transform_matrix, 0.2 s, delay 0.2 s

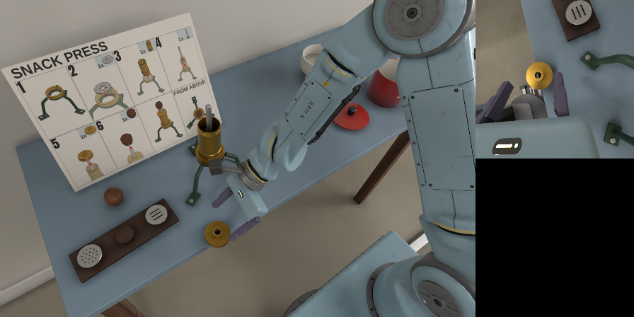R 436 206 65, 11 73 -68, 99 -14 1, 72. Camera 171 380 678, 46 -37 -81, -58 -82 5
matrix: 0.088 0.990 0.107 0.436 0.673 -0.138 0.727 0.206 0.735 0.008 -0.678 0.065; gripper: 0.072

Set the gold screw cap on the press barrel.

matrix: 0.087 0.991 0.106 0.436 0.671 -0.137 0.729 0.209 0.736 0.008 -0.677 0.060
